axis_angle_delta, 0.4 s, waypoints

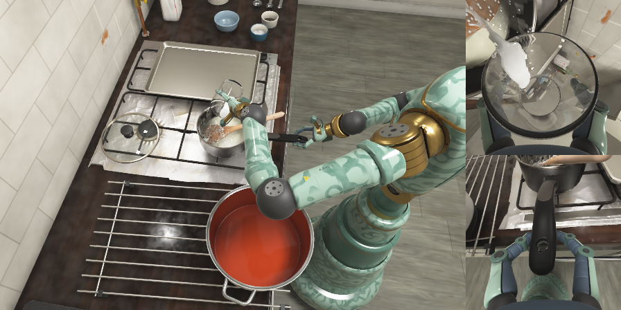R 285 180 100, 54 62 -57, 73 -68 -5, 23, tips 0 -16 96, 0 17 97. L 481 298 173, 86 -9 -49, 50 30 81, 68, tips 0 37 96, 0 -41 96. Camera -77 673 952, 43 -31 -85, -59 -81 0

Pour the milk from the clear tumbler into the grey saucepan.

right position: 0.0 0.0 0.0; gripper: 0.7; thumb: 0.0 0.4 -0.1; index: 0.0 -0.6 -0.1
left position: 0.0 0.0 0.1; rotation: -0.84 -0.53 -0.14 0.1; gripper: 5.3; thumb: 0.0 -3.5 -0.8; index: 0.0 5.3 -1.8
